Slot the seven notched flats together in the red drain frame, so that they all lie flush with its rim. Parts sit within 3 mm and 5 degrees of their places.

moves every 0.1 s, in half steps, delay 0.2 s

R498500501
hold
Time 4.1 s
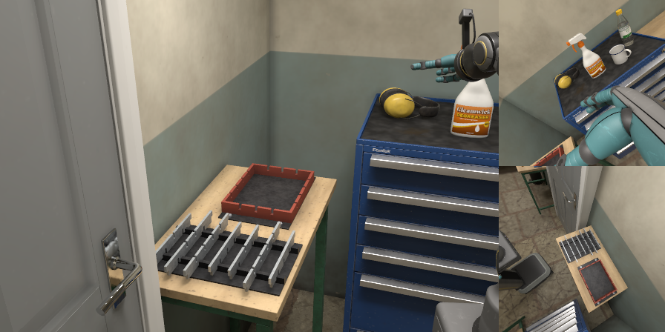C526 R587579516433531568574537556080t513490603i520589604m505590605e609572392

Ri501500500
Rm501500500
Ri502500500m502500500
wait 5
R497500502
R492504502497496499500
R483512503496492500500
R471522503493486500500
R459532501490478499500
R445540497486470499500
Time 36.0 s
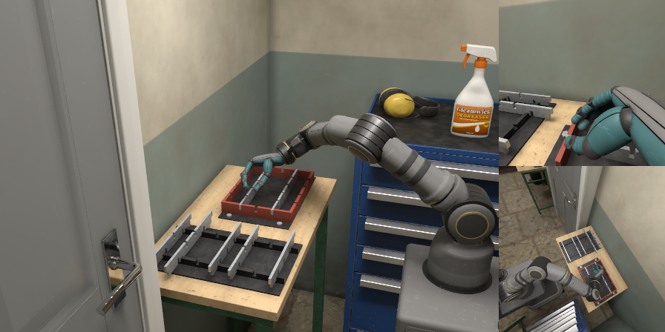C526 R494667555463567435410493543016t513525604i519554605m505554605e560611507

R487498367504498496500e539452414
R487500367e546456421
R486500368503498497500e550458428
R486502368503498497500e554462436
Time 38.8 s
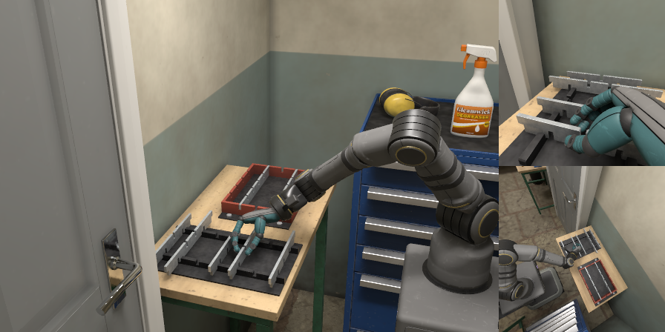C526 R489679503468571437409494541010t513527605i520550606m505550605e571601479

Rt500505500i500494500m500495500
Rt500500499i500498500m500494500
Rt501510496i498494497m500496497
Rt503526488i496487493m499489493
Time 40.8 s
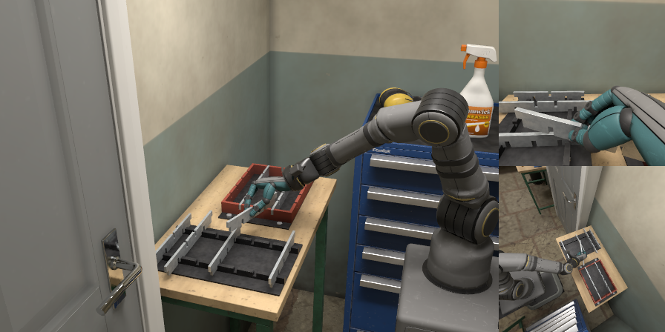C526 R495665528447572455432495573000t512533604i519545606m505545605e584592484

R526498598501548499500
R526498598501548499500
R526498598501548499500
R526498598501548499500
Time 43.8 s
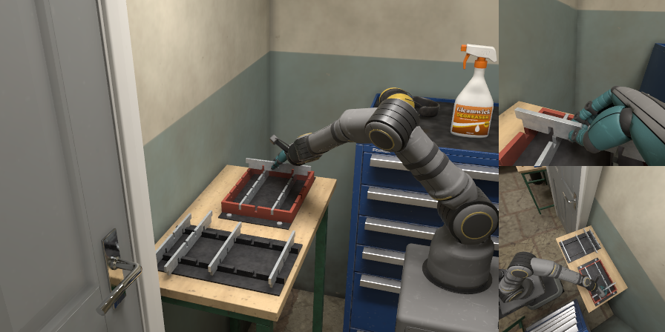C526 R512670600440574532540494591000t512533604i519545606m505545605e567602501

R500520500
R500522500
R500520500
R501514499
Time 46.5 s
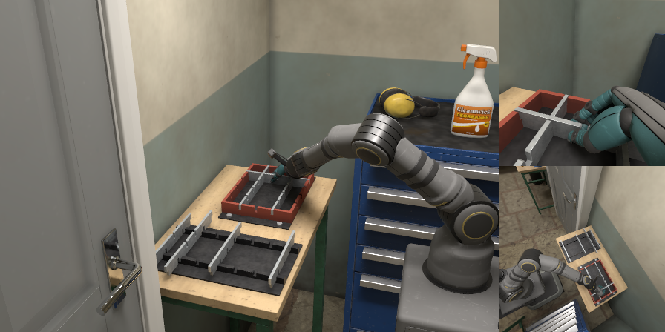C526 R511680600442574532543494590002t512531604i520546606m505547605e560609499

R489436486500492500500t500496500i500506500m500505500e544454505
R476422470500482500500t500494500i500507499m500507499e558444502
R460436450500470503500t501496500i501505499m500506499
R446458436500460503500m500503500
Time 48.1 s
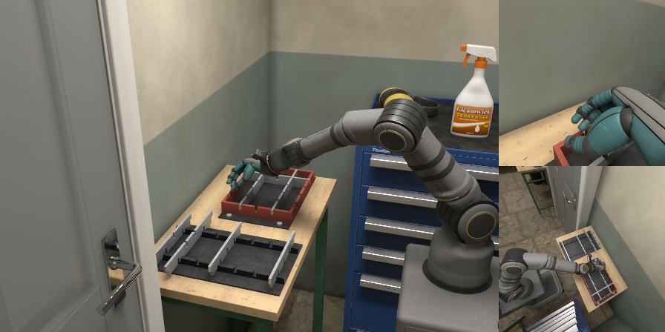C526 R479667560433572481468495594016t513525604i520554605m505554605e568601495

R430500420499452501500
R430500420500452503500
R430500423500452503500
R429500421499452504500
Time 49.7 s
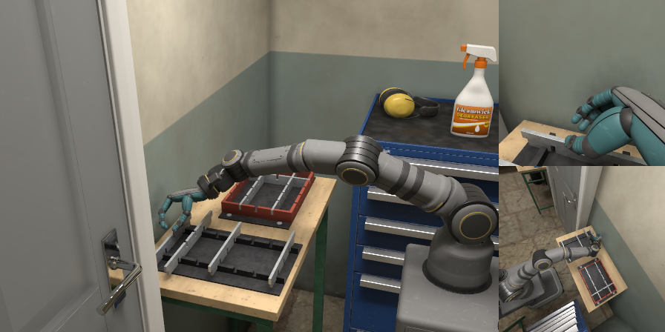C526 R445670519466569436409493541016t513525604i520554605m505554605e552622502

R501514501
R501528501
R501542501e492518497
R501546501t500502500i500499500m500498500
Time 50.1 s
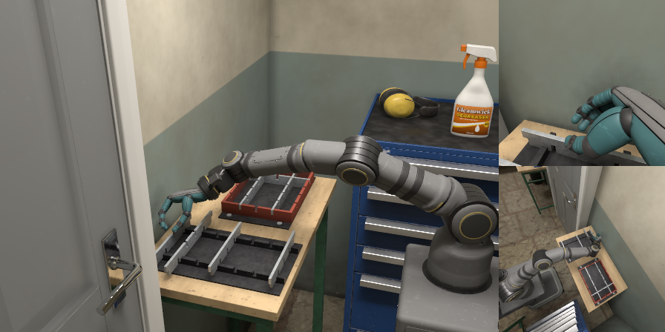C526 R445672519466569436409493541016t513525604i520554605m505554605e551623502

R501536499t500504500i500496500m500495500
R500524500t500504500
Rt500504500i500496500m500495500
Rt500504500i500496500m500495500
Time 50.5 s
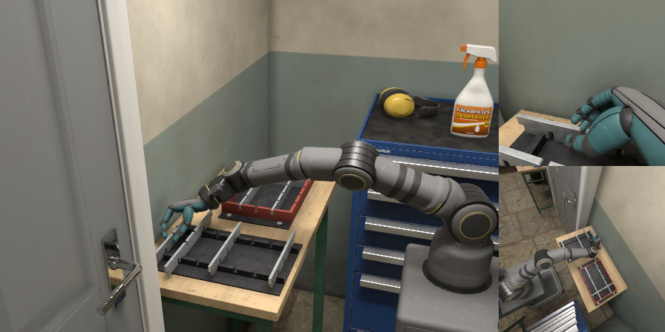C526 R445679519466569436409493541009t513528604i520551605m505550605e550626502

R501500501t500504500i500496500m500495500
Rt500499500i500496500m500495500
Ri500496500m500500499
hold
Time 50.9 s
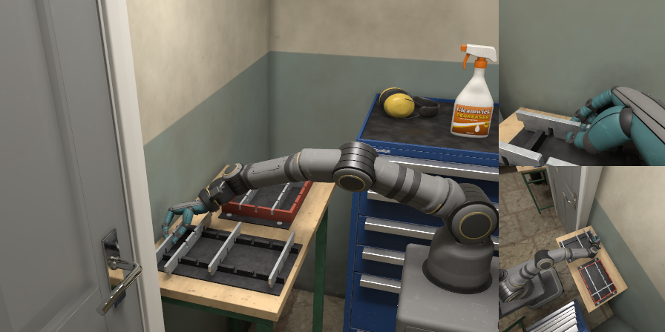C526 R446679519466569436409493541004t513530605i520547605m505546606e550626502

Rt501518494i498494498m499492496
Rt504532484i496487493m499484492
Rt506540475i495481489m498480488
R501496501m499480487
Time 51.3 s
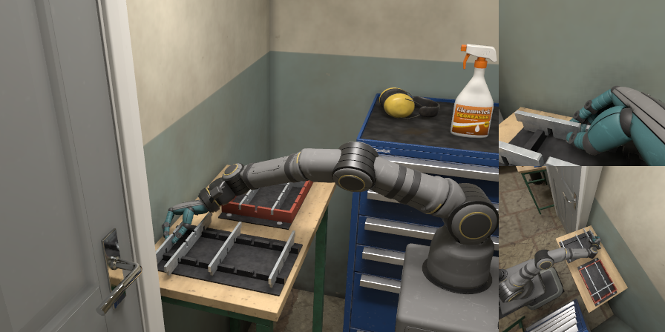C526 R446679519466569436409493541001t513532604i519545605m505545605e550626502

R501478501i497480489
R503456503500502500500
R514430511500510500500
R529418522500522500500
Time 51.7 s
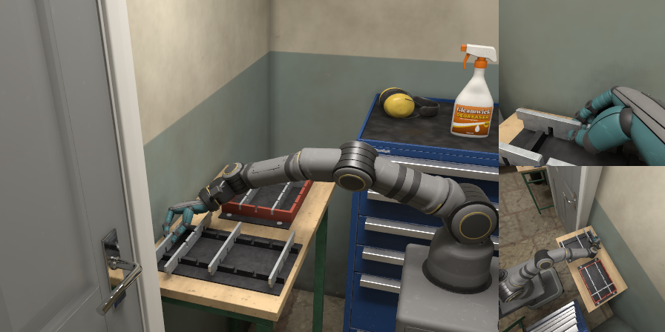C526 R445677519466569436409493541000t513533604i519545605m505545605e551625502

R545428534500534500500
R556452543500542500500
R564476549500548497500e549432461
R566490550500550497500
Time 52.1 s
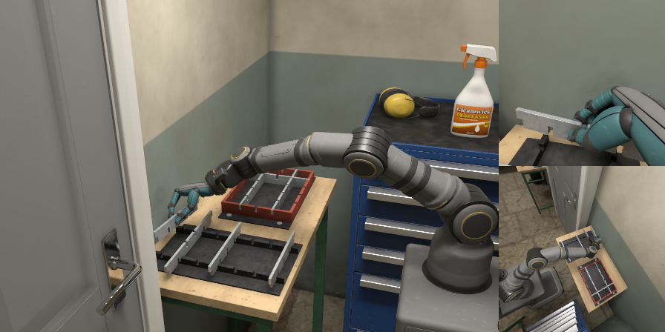C526 R451666523456569442417493555000t513533604i519545605m505545605e557613498

R566496550500552497500
R566498550500552497500t505536476i496481489m498479486
R566500550500552497500
R566500550500550497500
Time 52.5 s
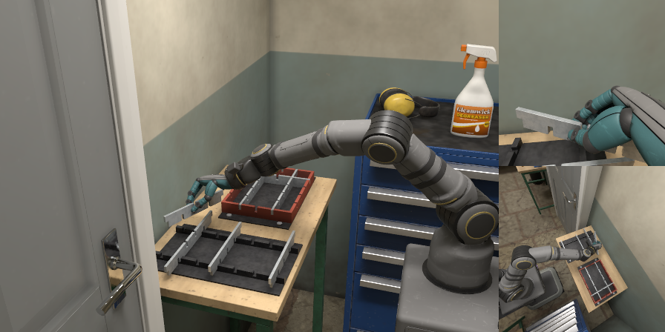C526 R461664532442569457436494576000t513533604i519545605m505545605e565604492

R566502550501550499500
R566502550501550499500
R564502549500552497500
R564500549500552497500
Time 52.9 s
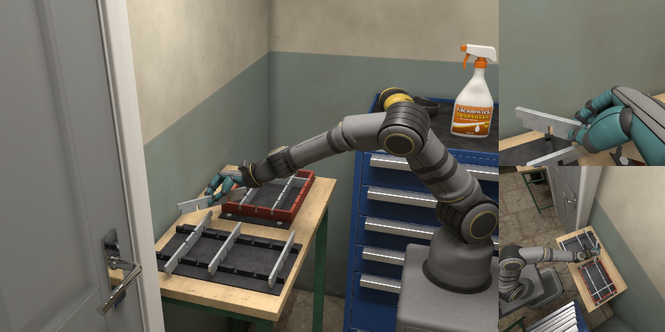C526 R471665541433569475459494591000t513533604i519545605m505545605e570599488

R563498547500552497500
R562498549501552499500
R562500549501552499500
R560500550501552499500
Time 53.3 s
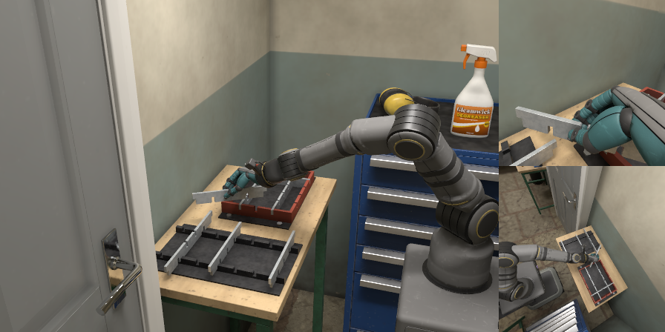C526 R481665549429570495487495599000t513533604i519545605m505545605e572599481

R560502550501552499500
R559504549501550499500
R559510549500550497500
R555516544500546497500
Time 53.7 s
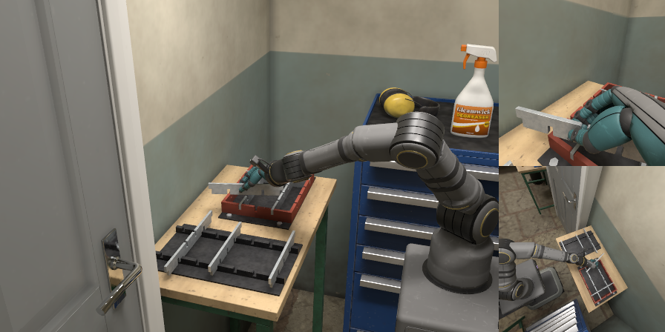C526 R491665558431571515516494599000t513533604i519545605m505545605e572601476

R545522537500538497500t504536477i496482490m498479485e483512505
R531526526501528499500e482512507
R517520517
hold
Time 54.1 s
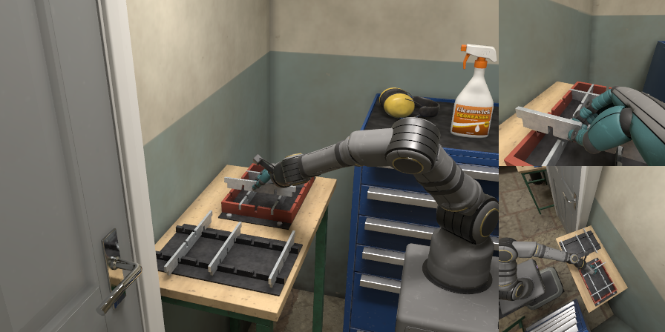C526 R499669564437572530538494592000t513533604i520545605m505545605e569603476

hold
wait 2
R500502500503500497500
R499504499506500494500
R499506499509502492500
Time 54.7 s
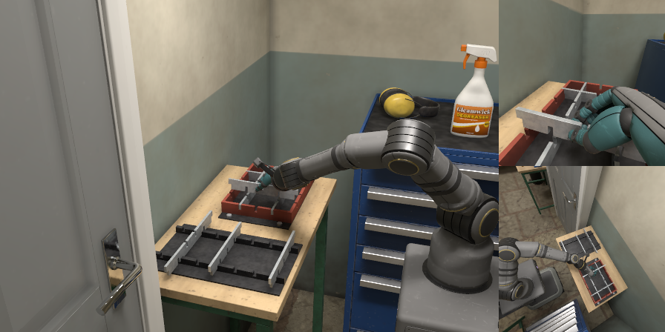C526 R500670566438571533541494591000t513533604i520545605m505545605e568604476

R499508499509502492500m498478484
R500512500
R500516500
R500520500
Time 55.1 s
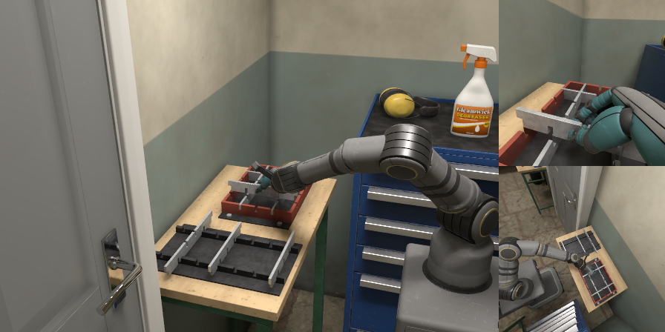C526 R500672565441572536541488590000t513533604i520545605m505545605e566607474

R501520501
R501514501
R501508501
hold
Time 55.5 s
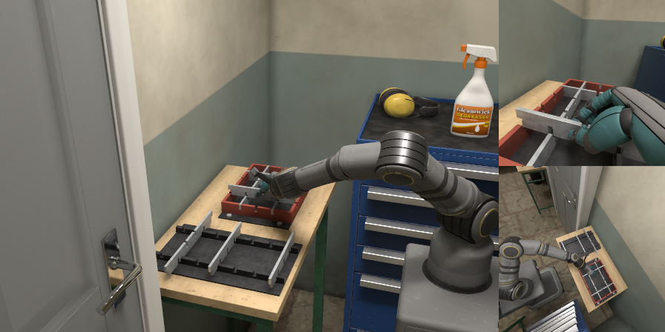C526 R499675565442572537541487590000t513533604i520545605m505545605e564609473

hold
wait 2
R501500501500500497500
R501502501
R500506503
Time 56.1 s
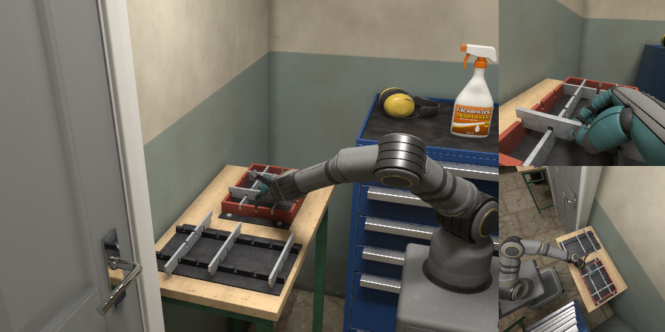C526 R499676565442572537541487590000t513533604i520545605m505545605e564609473

R499510501
R500512500
R500512500
R501512501t504535478i496483491m498477483
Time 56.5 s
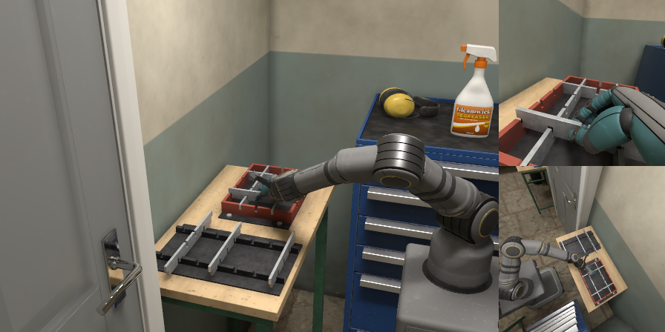C526 R499677565443573537541487590000t513533604i520545605m505545605e563610473

R501514501
R501512501
R500510500
R500506500
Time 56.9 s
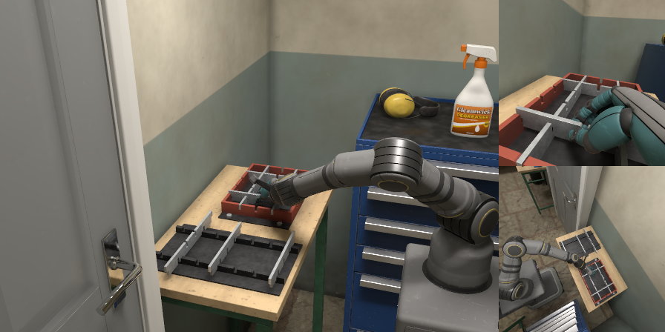C526 R499680565443573537541487590000t513533604i520545605m505545605e562612473

hold
R501500501
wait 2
Rt501521491i498490496m499486492
Rt500502500i500499500m500498500
